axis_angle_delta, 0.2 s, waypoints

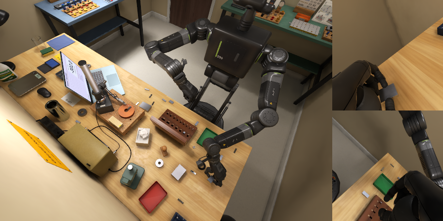R 392 -53 997, -2 0 -100, -18 98 0, 6, tips 15 32 124, 16 62 125, 7 44 74, -10 40 66, -22 39 59. L 645 288 804, 22 1 -98, -23 -97 -6, 11, tips 17 -27 106, 18 -63 108, 6 -44 66, -10 -42 59, -21 -41 53. Base. Camera 926 139 1712, -45 -29 -84, -59 80 4

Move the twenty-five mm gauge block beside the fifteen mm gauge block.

right position: 0.0 -0.1 0.0; gripper: 1.0; thumb: 0.0 -0.3 0.0; index: 0.0 0.3 0.0; middle: 0.0 0.0 0.0; ring: 0.0 0.0 0.0; little: 0.0 0.0 0.0
left position: -0.4 -0.3 0.3; rotation: -0.60 -0.54 -0.59 1.7; gripper: 0.0; thumb: 0.0 -0.4 -0.2; index: 0.1 0.5 -0.2; middle: 0.0 -0.1 -0.3; ring: 0.0 -0.1 -0.3; little: 0.0 0.0 0.0
base: 0.1 0.0 0.0
